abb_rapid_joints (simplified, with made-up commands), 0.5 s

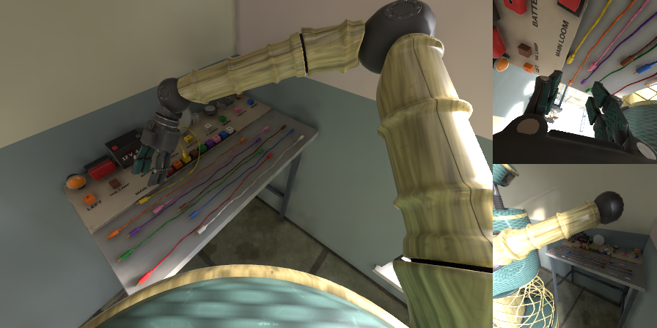R joints 112 7 71 102 -31 -53 98, 496 292 119, -50 38 -78, -53 -85 -8, 54. Torso joints 569. Base. Camera 130 2 566, 68 2 -74, 3 -100 0
MoveAbsJ [111.7,7.0,70.8,101.7,-31.1,-53.0,98.3], v10, fine, tool0;
g_MoveTo 54.3;
Set_torso [568.6];
Set_base [0.0,0.0,0.0];

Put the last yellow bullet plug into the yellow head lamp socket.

MoveAbsJ [103.5,7.6,69.9,103.1,-25.2,-39.7,103.0], v150, fine, tool0;
